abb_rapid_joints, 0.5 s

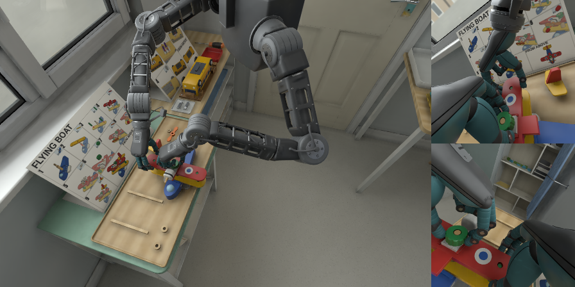R joints 79 -5 -100 63 77 -39 30, 532 233 106, -14 13 -98, 67 74 0, 47, tips 16 14 124, 24 77 125, 6 76 126, -10 43 56. L joints -1 51 -5 126 46 -71 14, 464 293 128, 0 -1 -100, -95 31 0, 31, tips 15 -24 124, 23 -69 125, 6 -72 125, -10 -40 66. Torso joints 267. Base. Camera 500 781 867, -23 -55 -81, -91 42 -3
T_ROB_R: MoveAbsJ [79.2,-5.1,-100.0,63.0,77.0,-38.9,29.6], vmax, fine, tool0;
T_ROB_R: g_MoveTo 47.3;
T_ROB_R: Set_thumb [16.4,14.1,124.5];
T_ROB_R: Set_index [24.1,76.6,125.4];
T_ROB_R: Set_middle [6.4,76.2,125.7];
T_ROB_R: Set_ring [-9.8,42.7,55.8];
T_ROB_L: MoveAbsJ [-1.3,51.5,-4.7,126.1,46.0,-71.0,13.8], vmax, fine, tool0;
T_ROB_L: g_MoveTo 30.9;
T_ROB_L: Set_thumb [15.3,-24.4,124.0];
T_ROB_L: Set_index [23.4,-68.6,125.3];
T_ROB_L: Set_middle [6.0,-71.9,125.0];
T_ROB_L: Set_ring [-10.0,-40.5,65.9];
Set_torso [267.5];
Set_base [0.0,0.0,0.0];

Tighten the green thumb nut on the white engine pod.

T_ROB_R: MoveAbsJ [79.3,-5.1,-100.0,63.1,77.1,-38.9,29.5], vmax, fine, tool0;
T_ROB_R: g_MoveTo 31.9;
T_ROB_R: Set_thumb [16.1,29.1,122.5];
T_ROB_R: Set_index [23.3,68.9,124.4];
T_ROB_R: Set_middle [6.1,68.9,124.0];
T_ROB_R: Set_ring [-9.8,42.7,55.7];
T_ROB_L: MoveAbsJ [13.8,54.6,-13.3,108.3,84.6,-77.9,-47.7], vmax, fine, tool0;
T_ROB_L: g_MoveTo 12.3;
T_ROB_L: Set_thumb [15.6,-38.3,121.0];
T_ROB_L: Set_index [22.6,-63.2,123.9];
T_ROB_L: Set_middle [6.0,-64.0,123.0];
T_ROB_L: Set_ring [-10.0,-40.5,60.6];
Set_base [-0.2,0.1,0.0];
